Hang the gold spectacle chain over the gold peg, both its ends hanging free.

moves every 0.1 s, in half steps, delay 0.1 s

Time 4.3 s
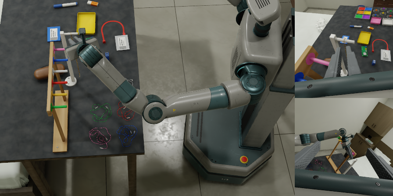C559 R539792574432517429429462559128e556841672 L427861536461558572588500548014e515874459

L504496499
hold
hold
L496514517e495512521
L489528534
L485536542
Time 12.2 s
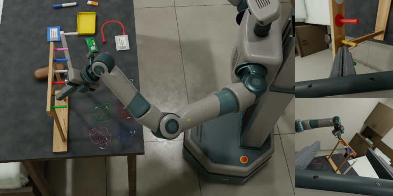C559 R539792574432517429429462559128e556841672 L420859461430571489569570519001e528860432

L503530497
hold
L504504501
hold
hold
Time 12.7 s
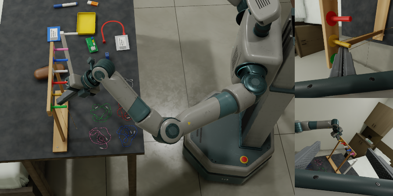C559 R539792574432517429429462559128e556841672 L420864460430571489568571519001e528863431

hold
hold
L501498502
hold
hold
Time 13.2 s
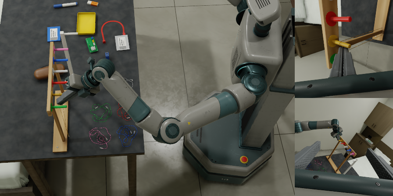C559 R539792574432517429429462559128e556841672 L420864461430571489568571519001e528863431

L501498502500500500515
L506496501502500500500
L523488500
L544476497502500500505
L569460495500500500500
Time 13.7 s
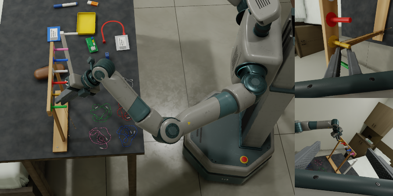C559 R539792574432517429429462559128e556841672 L421864461430571490568570519021e529863429

L589448492500500500514
L604440487
L613438477500500500515
L619434471
L616438468
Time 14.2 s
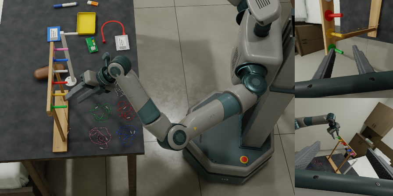C559 R539792574432517429429462559128e556841672 L437855459429570490568571519050e535860422

L585454476
L549472486
L519490497
hold
hold
